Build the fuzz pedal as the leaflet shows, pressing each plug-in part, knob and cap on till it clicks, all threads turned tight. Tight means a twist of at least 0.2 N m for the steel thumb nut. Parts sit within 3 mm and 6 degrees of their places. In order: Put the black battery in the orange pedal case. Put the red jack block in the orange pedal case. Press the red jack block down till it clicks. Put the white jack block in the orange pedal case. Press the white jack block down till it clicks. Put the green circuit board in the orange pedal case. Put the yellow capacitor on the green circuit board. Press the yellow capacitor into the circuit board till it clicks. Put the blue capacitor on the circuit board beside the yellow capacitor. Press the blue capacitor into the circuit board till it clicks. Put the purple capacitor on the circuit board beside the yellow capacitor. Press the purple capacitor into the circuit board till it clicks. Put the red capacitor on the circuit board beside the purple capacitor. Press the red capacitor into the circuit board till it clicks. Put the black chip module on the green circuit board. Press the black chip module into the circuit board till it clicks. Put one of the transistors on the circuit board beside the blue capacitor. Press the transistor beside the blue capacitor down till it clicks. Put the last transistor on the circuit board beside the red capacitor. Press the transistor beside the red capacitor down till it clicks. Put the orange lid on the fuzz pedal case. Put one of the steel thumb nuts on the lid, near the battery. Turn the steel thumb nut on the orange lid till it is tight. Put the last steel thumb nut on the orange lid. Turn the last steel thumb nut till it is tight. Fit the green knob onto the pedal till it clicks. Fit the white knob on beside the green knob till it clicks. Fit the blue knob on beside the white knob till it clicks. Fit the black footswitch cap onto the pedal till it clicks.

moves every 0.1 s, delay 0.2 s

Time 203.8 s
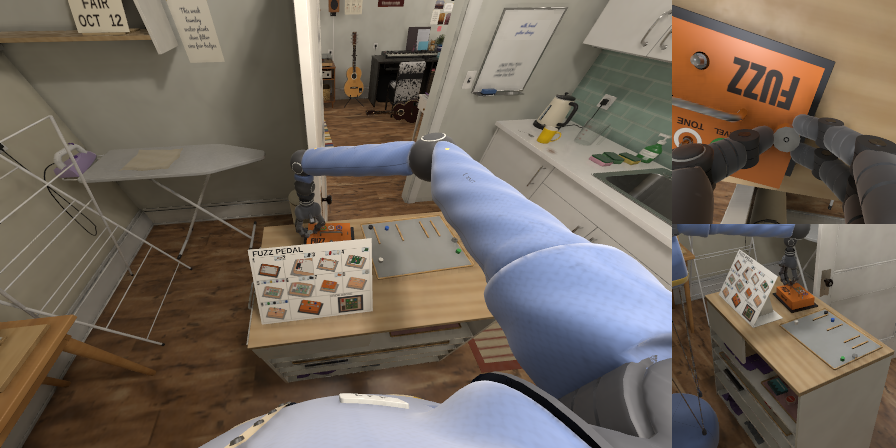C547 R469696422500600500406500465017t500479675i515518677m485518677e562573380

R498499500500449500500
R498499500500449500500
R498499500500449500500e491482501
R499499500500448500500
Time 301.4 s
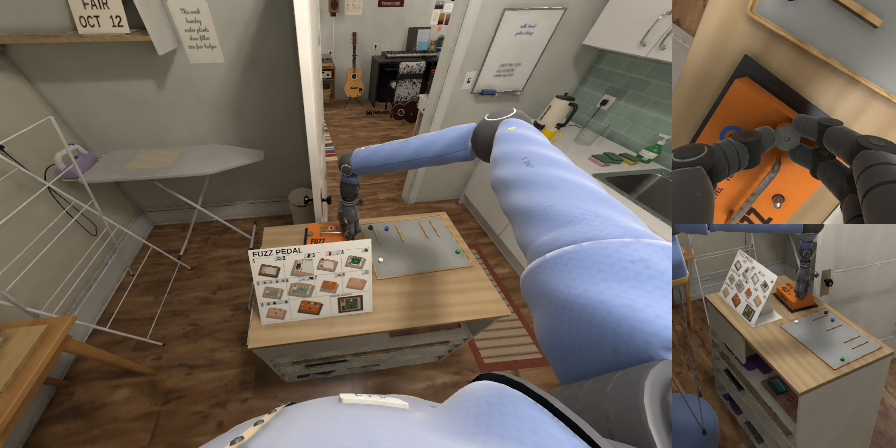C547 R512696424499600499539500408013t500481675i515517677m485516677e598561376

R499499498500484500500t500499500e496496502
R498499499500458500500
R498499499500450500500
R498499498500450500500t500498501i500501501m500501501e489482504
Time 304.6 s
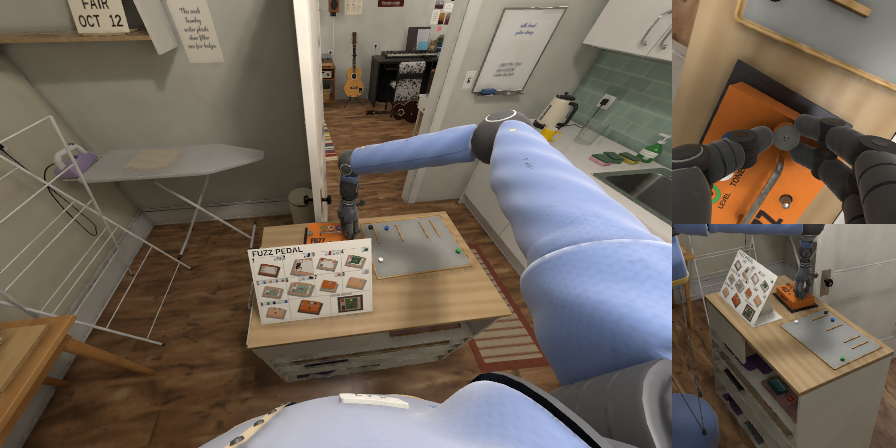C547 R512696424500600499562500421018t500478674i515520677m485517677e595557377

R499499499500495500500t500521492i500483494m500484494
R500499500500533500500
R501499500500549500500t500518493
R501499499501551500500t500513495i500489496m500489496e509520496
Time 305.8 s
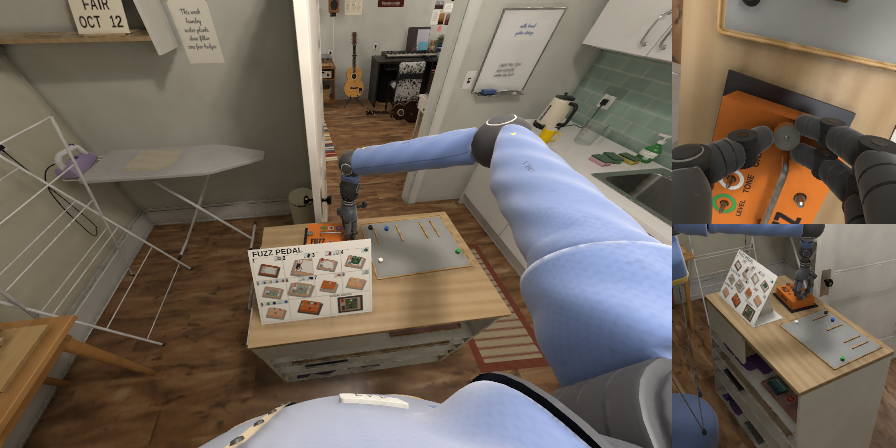C547 R512696424500600500537500407018t500478675i515520677m485518677e597561376

R499499499500458500500t500520492i500484494m500485494e490486503
R499499499500496500500t500520492i500483494m500484494
R500499500500533500500m500484494
R501499500500548500500t500519492i500484494
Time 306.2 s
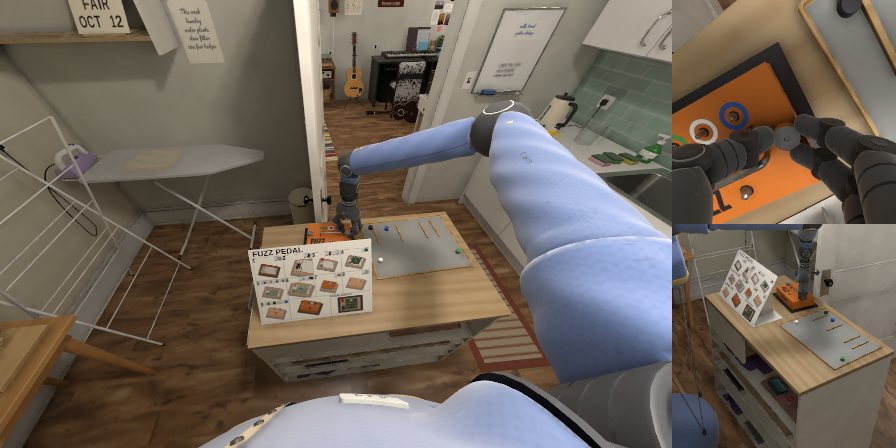C547 R512696424500600499589500454015t500480674i515519677m485516676e593553378

R501499499500551500500t500516493i500487495m500487495e507519497
R500499499501551500500t500507497i500495498m500495498
R500499499500549499500t500499500i500501500m500501500
R500499498500524499500t500498500i500502500m500502500
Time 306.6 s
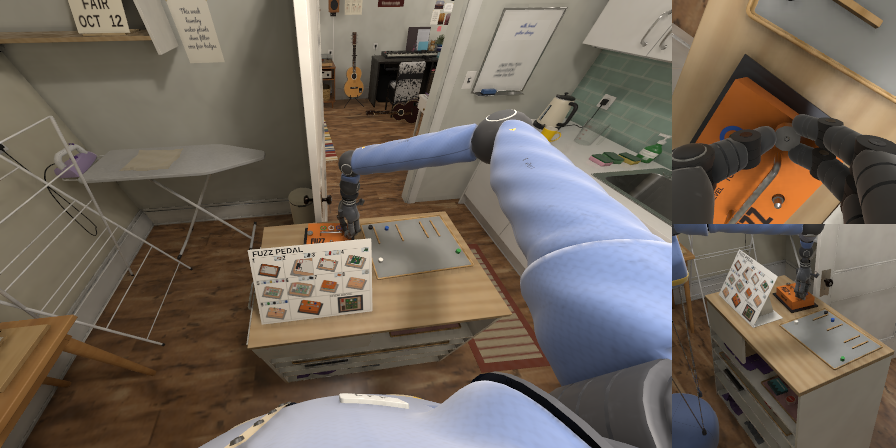C547 R512696424499600499547500412013t500481675i515517676m485515676e597559376

R499499498500484500500i500502500
R498499498500458500500e493486503
R498499499500450500500
R499499499500450500500t500497502i500503502m500503502
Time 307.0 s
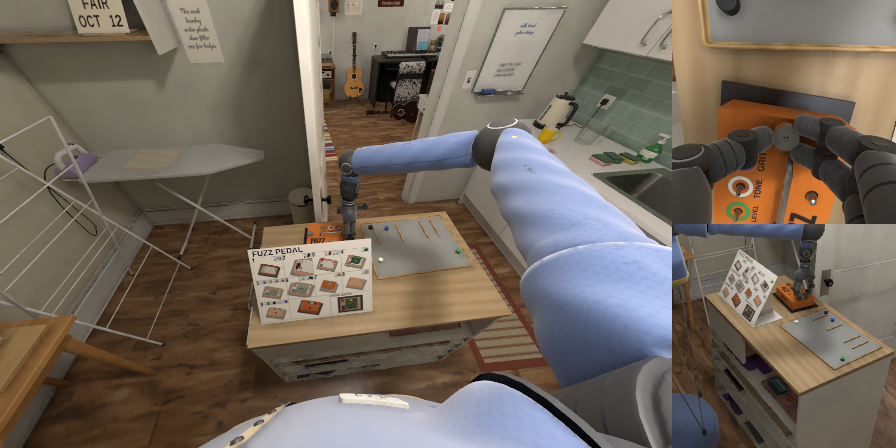C547 R512696424500600500528500404018t500478675i515519677m485517676e597560376

R499499498500449500500t500506498i500495499m500496499
R499499498500453500500t500515494i500488496m500488496e489484504
R499499499500472500500t500521491i500483493m500484494
R499498499500491500500i500485494
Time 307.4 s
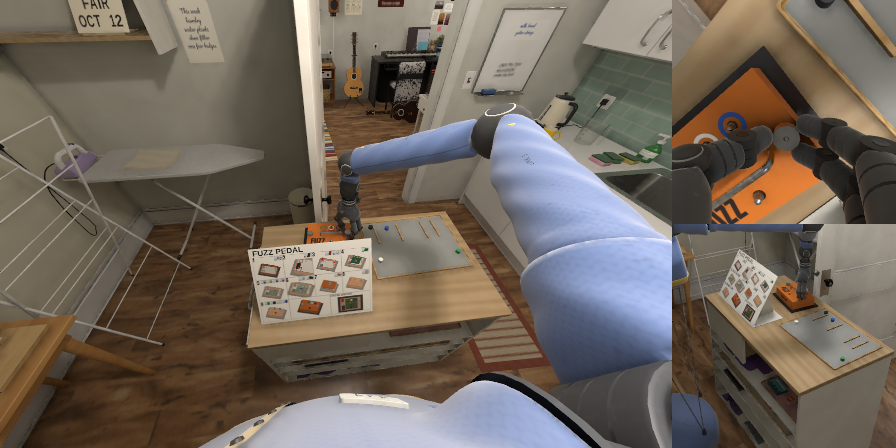C547 R512696424500600500586500450017t500479675i515519677m485517677e593553378

Rt500519493i500483494m500486495
hold
R499499499500505500500
R500499500500523500500t500518492
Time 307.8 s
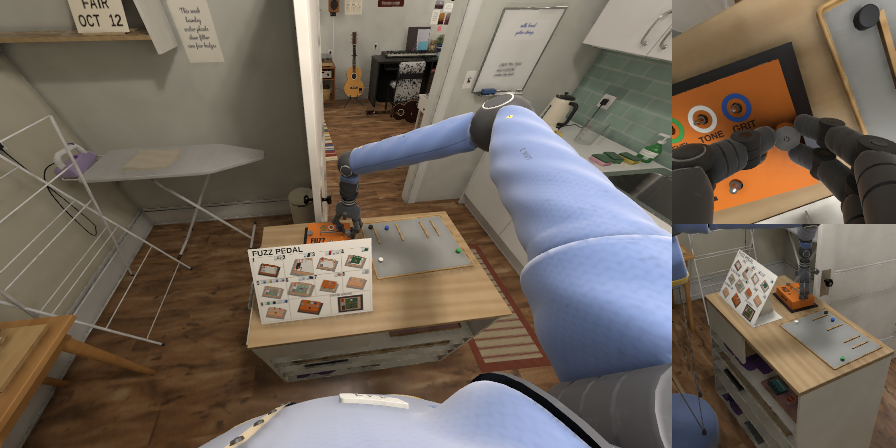C547 R512696423500600499593500464013t500481674i515519677m485516676e593551378

R500499500501542500500t500516493i500485494m500487495
R500499499501550500500t500515494i500486495
R500499499500551501500t500512495i500489495m500490496e508521497
R500499499500551501500t500505498i500497499m500496499
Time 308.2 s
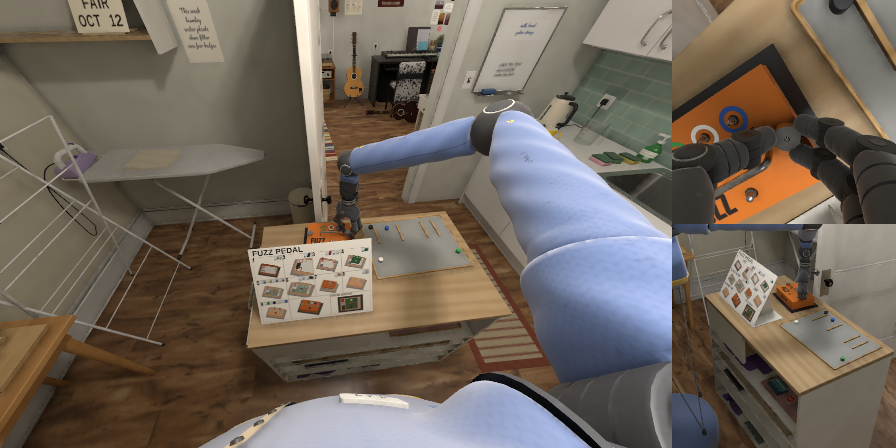C547 R512695424500600500570500429013t500481675i515518677m485516677e596557377

R500499498500550500500t500499500i500502501m500501500
R500499498500524500500t500499500i500503501m500502500
R499499498500483500500t500499500i500504501m500502500e495495502
R498499499500458500500
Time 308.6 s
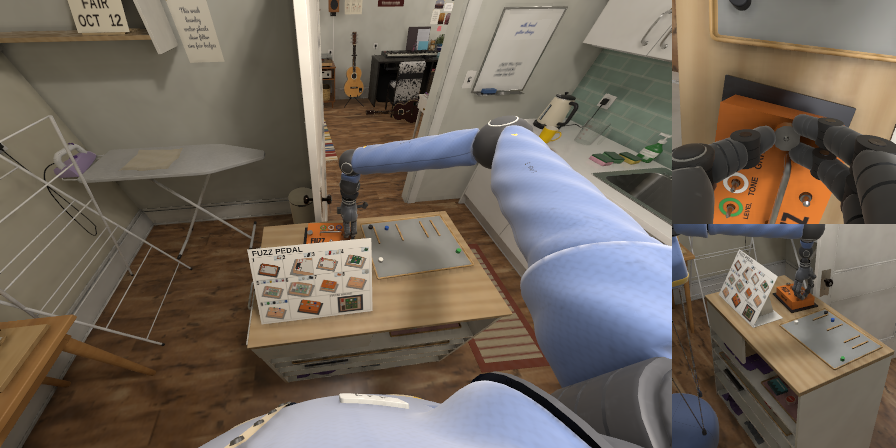C547 R512695424500600500507500400015t500479675i515518677m485517677e599563375

R497500499500451500500i500503500m500501500
R499500499500449500500t500498501i500500501m500502501
R499499499500448500500t500508497i500492498m500494498e489483504
R500499498500458500500t500517494i500485495m500487496
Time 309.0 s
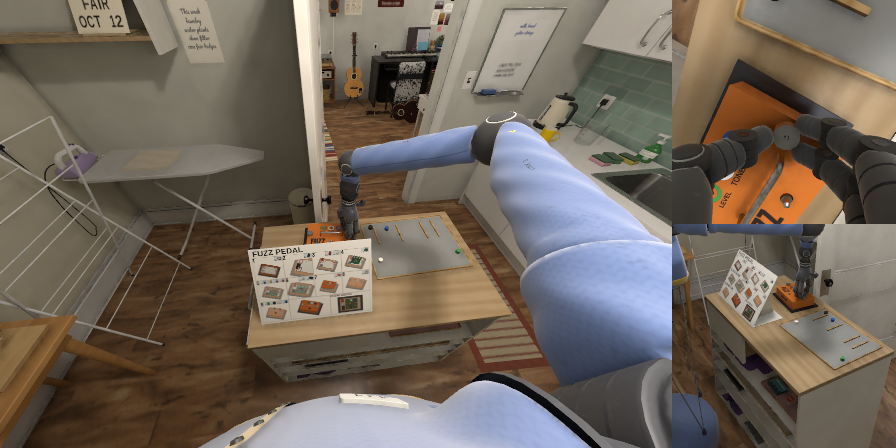C547 R512696424500600499561500421019t500478675i515521677m485519677e596557377

R499499498500496500500t500521491i500482493m500483494
R500499499501533500500
R500499499501548500500t500519492
R500499499500551500500t500515494i500486495m500488496e506520497
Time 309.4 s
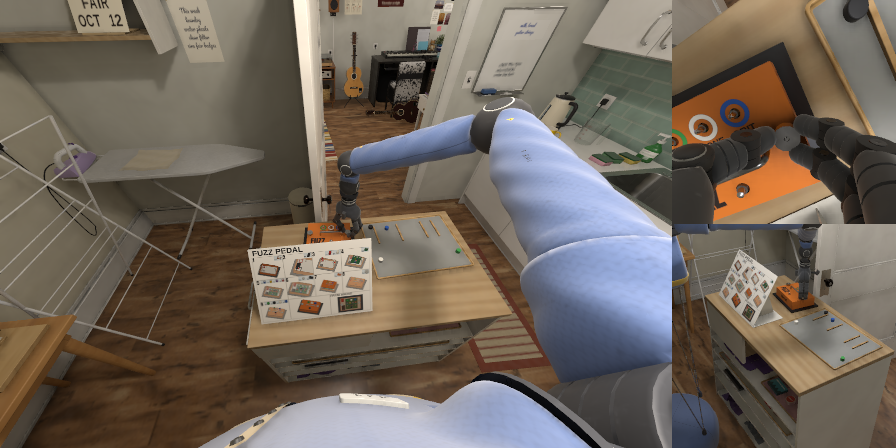C547 R512696424500600500582500443013t500482674i515518677m485516677e595556377

R500499498500551501500t500507498i500495499m500495499
R500499498500550500500t500499500i500502501m500501500
R500499498500524500500t500499500i500504501m500502500
R499500499500484500500t500499499i500504500e495495502
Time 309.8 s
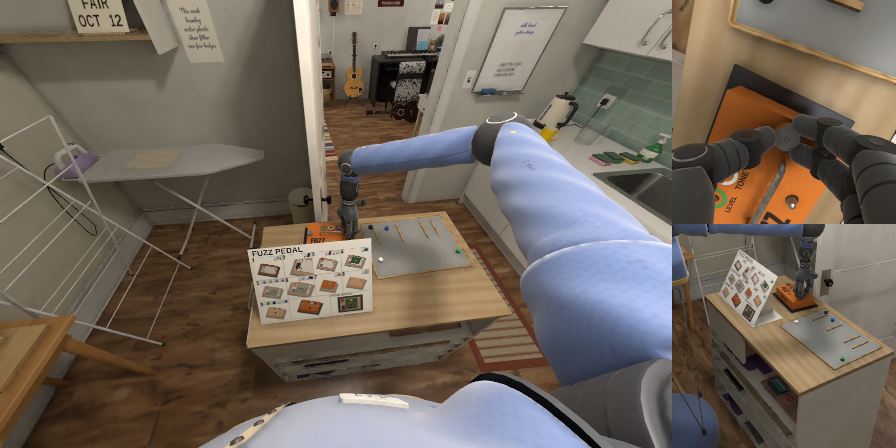C547 R512695424500600500521500402013t500480675i515517677m485516677e598563375

R498500499500459500500
R498499498500451500500
R499499498500450500500t500498501i500501501m500502501
R499499499500449500500t500508498i500493499m500495499e489483504
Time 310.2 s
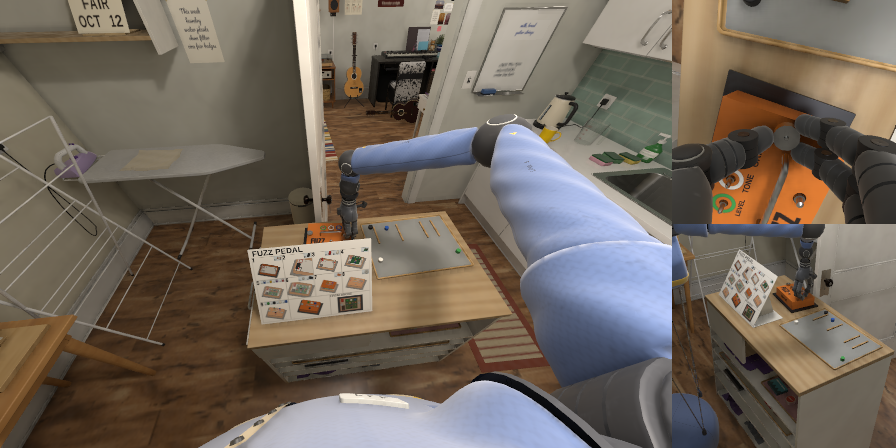C547 R512696424500600500537500407018t500478675i515520677m485518677e597561376

R499499499500458500500t500517494i500486495m500488496
R499499499500496500500t500521492i500483494m500484494
R500499499501533500500t500518492
R501499499501549500500t500519492i500483494m500484494
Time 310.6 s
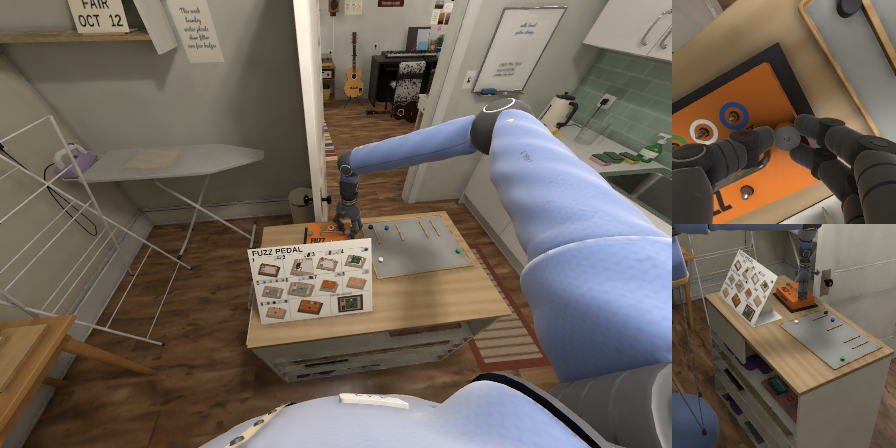C547 R512695424500600499589500454014t500481674i515519677m485516676e593553378

R500499499500551500500t500515494i500486495m500487495e506520497
R499499498500551501500t500507497i500495498m500495498
R499499498500551501500t500500499i500503501m500500499
R499499498500524500500t500499500i500505501m500502500
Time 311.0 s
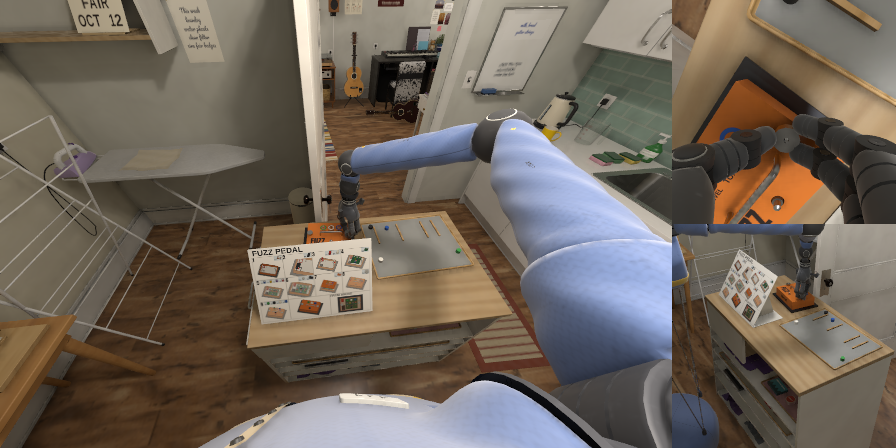C547 R512695424500600500548500412012t500481675i515516677m485517677e596559376

R498499498500484500500t500499500e495495502
R497499499500459500500
R498499499500451500500i500503500
R499499499500450500500t500499501i500500501m500502501
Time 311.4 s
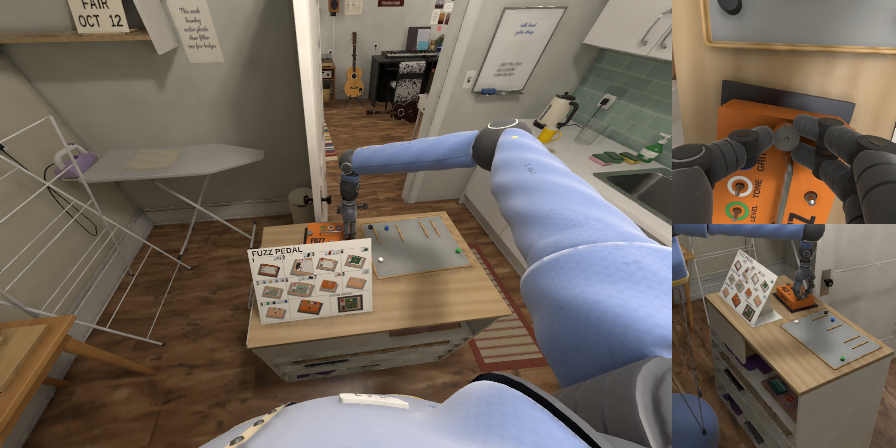C547 R512696424500600500521500402017t500479675i515519677m485518677e598562376

R500499499500449500500t500508498i500491498m500495499e490484504
R500499498500459500500t500517494i500484495m500487496
R499499498500496500500t500521491i500483493m500484494
R499499499500533500500t500518492i500485494
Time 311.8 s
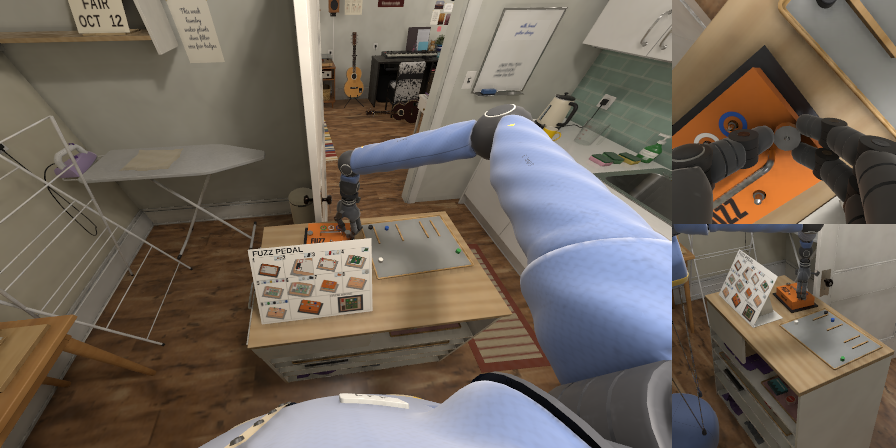C547 R512696424500600500586500449015t500480675i515518677m485518677e594553377

R500499499500548500500t500517493i500487495m500486495e507519497
R500499499500551500500t500512496i500491497m500490497
R500499498500550500500t500505498i500496499m500496499
R500499498500549500500t500499500i500501500m500501500e505518497
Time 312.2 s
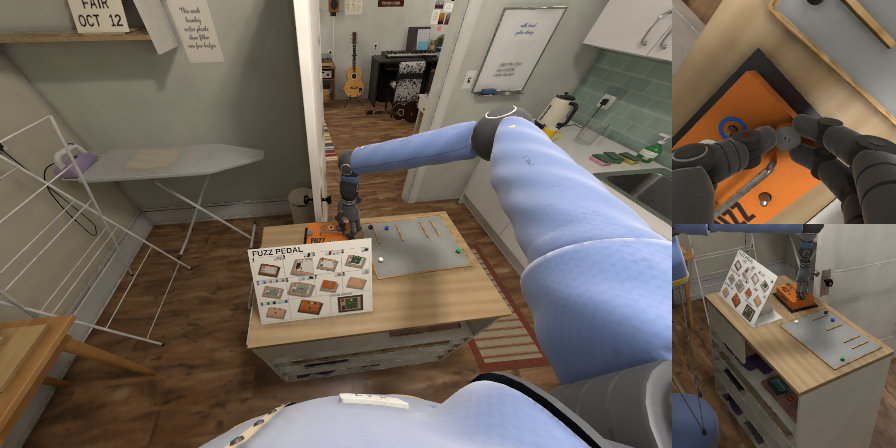C547 R512696424500600499555500417012t500482675i515517676m485516677e597560376

R500500498500524499500t500499500i500502500m500502500
R498499498500484499500t500499500i500502500m500502500
R498499499500458500500
R498499499500451500500i500501500
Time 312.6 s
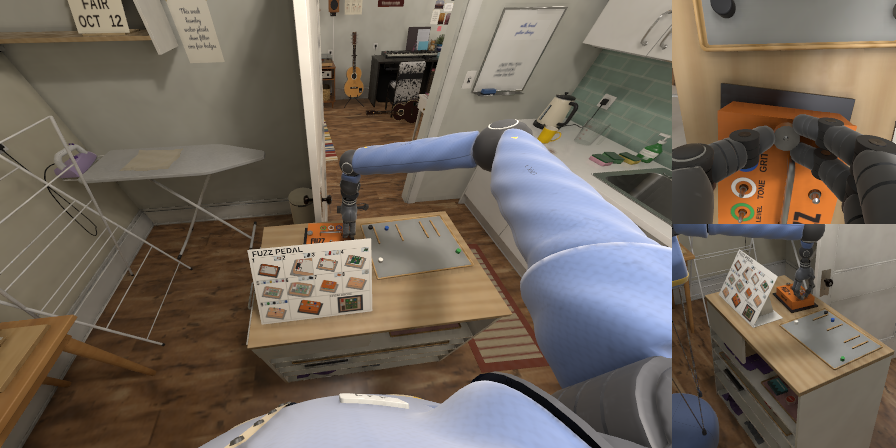C547 R512696424500600500512500401016t500479675i515519677m485518677e598563376

R499499498500450500500t500498501i500501501m500502501e489484505
R499499498500448500500t500508498i500494499m500494499
R499499498500458500500t500517494i500486496m500487496
R499500499500496500500t500522490i500482493m500483493
